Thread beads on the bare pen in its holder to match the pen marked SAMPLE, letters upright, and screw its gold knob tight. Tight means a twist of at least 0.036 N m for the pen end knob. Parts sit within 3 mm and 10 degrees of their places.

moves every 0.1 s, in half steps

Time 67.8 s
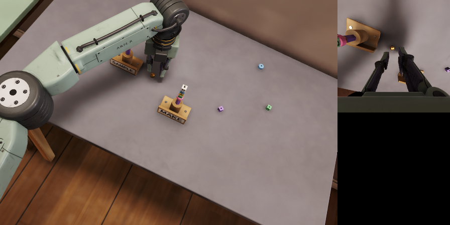C563 R522688376502600501600498496024e452639317

R491542515493496505500
R498526505499498503500
R501512502
hold
hold
hold
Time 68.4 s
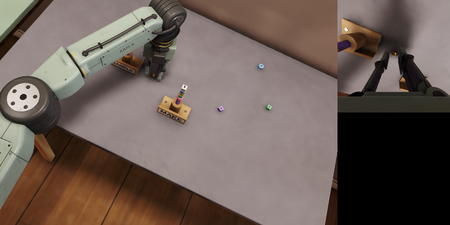C563 R521693377500600500600500497024e455643316

R500500500
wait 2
R499512498500502500500
R499524498
R500524500
R500516500500500500485
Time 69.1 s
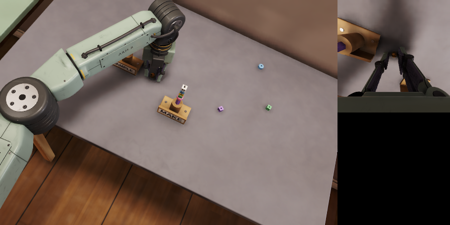C563 R521697377500600500600500496024e454645317

hold
R500502500500498500500
hold
hold
hold
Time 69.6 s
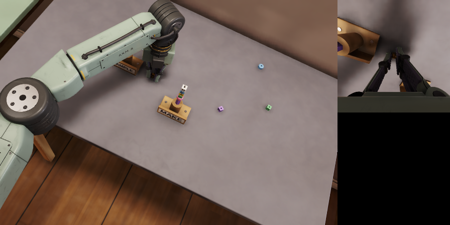C563 R521698377500600500600500497011e454645317

R500500500500500500497
hold
hold
hold
hold
R500472500500484500500e503478497
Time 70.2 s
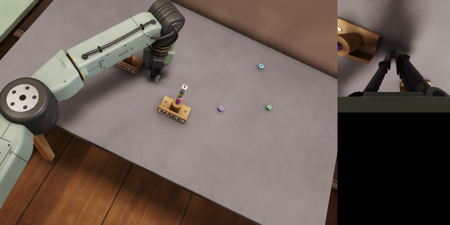C563 R521698377500600500600500498011e454645317

R500440500500464500500
R502412499500440500500
R502406495500418500500
R506410493500402500500
R505426491500398500500
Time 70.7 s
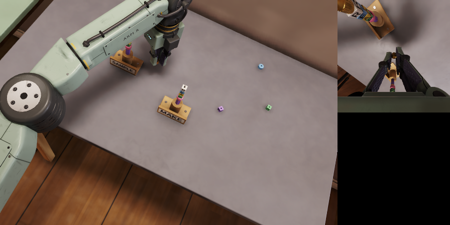C563 R522677376500600500584500555011e459635314

R506442489498396501500e524464481
R506450489498392501500
R508456488501394502500
R508466488501396502500
R508470488500394500500
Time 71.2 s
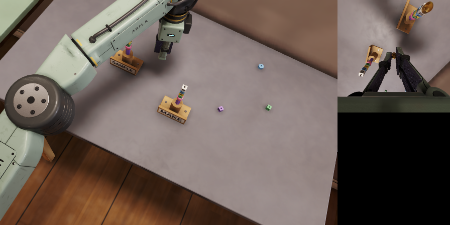C563 R524664373500600500501500600010e464627309

R508472488500394500500
R509476485500394500500
R508478483500394500500e503484497
R508480483498394501500e501486491
R513482479500394500500e503486497
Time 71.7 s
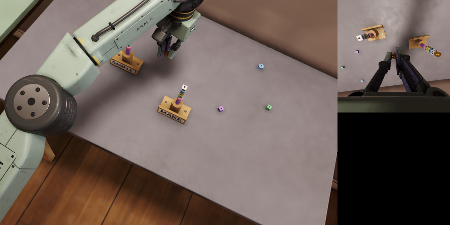C563 R526657369500600500417500556010e466624307

R516486476500396500500
R517488473500392500500
R518492471500394500500
R519494468500394500500e493494503
R522496465500392500500e489492500
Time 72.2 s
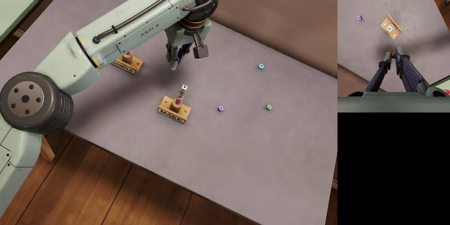C563 R531654361499600500411500455011e464622308

R524498464499394498500e492494501
R527500460499392498500e496498502
R523500462498396501500e499498498
R523506462498402501500
R519514468500414500500
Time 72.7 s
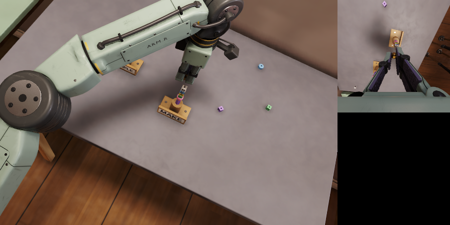C563 R538655350500600500486500401011e463622308

R511522480500448500500
R504524494499482498500
R500524500
R500520500
R500510500
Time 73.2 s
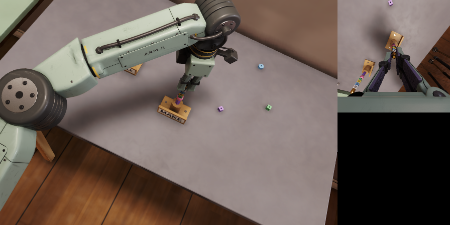C563 R539661349500600500501500400011e461625310

hold
hold
hold
R500502500500544500500e502494499
R500502500500590500500
R500502500500610500500
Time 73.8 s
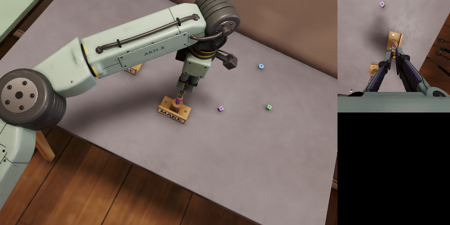C563 R539661349500600500470500405010e461624310

R502502499500610500500
R502502499500610500500e502502499
R502502499500610500500
R500502500500610500500
R500502500500610500500e500502500
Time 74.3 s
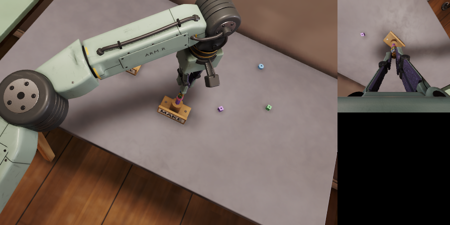C563 R539661349500600500403500476010e461626310

R500502500500610500500
R500500500500612500500
R500502500500608500500e501502502
R499502498500610500500
R499500498500610500500
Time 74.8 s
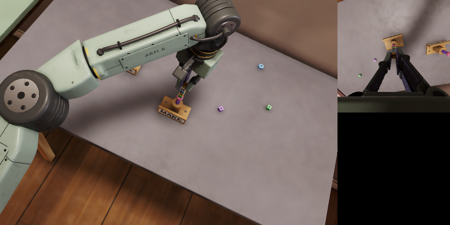C563 R539661349500600500428500570010e461627311

R500500500500612500500e500502500
R500500500500612500500
R498500501500610500500
R498502501500608500500e498500501
R500502500500610500500
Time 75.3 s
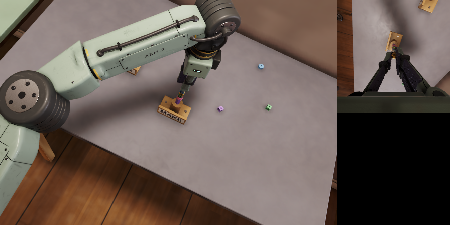C563 R538661349500600500512500599010e461627311

R500500500500608500500
R500500500500612500500e496502500
R500500500500610500500
R498500501500610500500
R500502500500612500500e498502501
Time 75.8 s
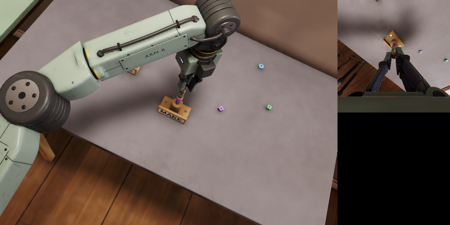C563 R538661349500600500595500532010e462628311

R501500502500608500500
R501500502500610500500
R500500500499610498500e496500502
R500500500499608498500
R501500502500604500507
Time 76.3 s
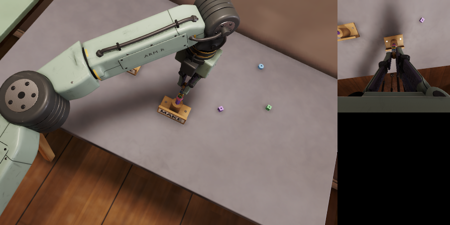C563 R538661349500600500578500437010e461628311

R501500502500568500500
R500500500500520500500
R499500498500460500500e496494500
R499502498500414500500
R500500500500394500500
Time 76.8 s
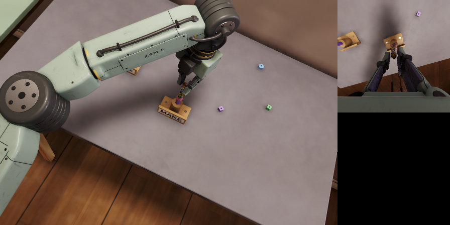C563 R538661349500600500579500438018e461628311

R500500500500386500500e498496501
R500500500500388500500
R500500500500388500500
R500502500500386500500e500498500
R501500497500386500500
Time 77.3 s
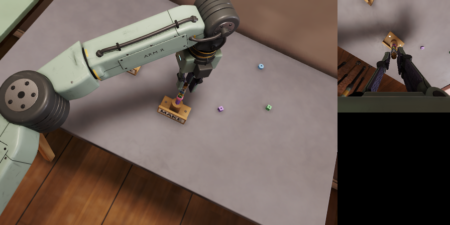C563 R538661349500600500596500527018e461628311

R499498498500388500500
R500500500500386500500e502494499
R500502500498386501500
R500498500500386500500
R500500500500386500500e502496499
